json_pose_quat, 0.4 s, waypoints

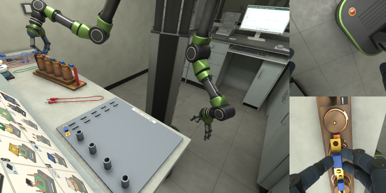R 277 -708 1024, -1 0 -100, -99 14 1, 9, tips 0 -14 145, 12 12 147, -12 12 146. L 166 314 674, -11 -10 -99, -69 -71 15, 126, tips 0 75 145, 12 -74 147, -12 -74 147. Base. Camera 915 192 1337, -79 -26 -56, -35 93 6
{"right": {"position": [0.277, -0.708, 1.024], "rotation": [0.006, 0.657, -0.754, -0.005], "gripper": 0.009, "thumb": [0.000, -0.014, 0.145], "index": [0.012, 0.012, 0.147], "middle": [-0.012, 0.012, 0.146]}, "left": {"position": [0.166, 0.314, 0.674], "rotation": [0.065, 0.923, -0.378, -0.033], "gripper": 0.126, "thumb": [0.000, 0.075, 0.145], "index": [0.012, -0.074, 0.147], "middle": [-0.012, -0.074, 0.147]}, "base": [0.000, 0.000, 0.000]}

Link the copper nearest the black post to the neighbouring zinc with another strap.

{"right": {"position": [0.276, -0.710, 1.020], "rotation": [0.006, 0.656, -0.754, -0.002], "gripper": 0.000, "thumb": [0.000, -0.005, 0.142], "index": [0.012, 0.005, 0.144], "middle": [-0.012, 0.006, 0.144]}, "left": {"position": [0.166, 0.316, 0.673], "rotation": [0.066, 0.923, -0.378, -0.032]}}
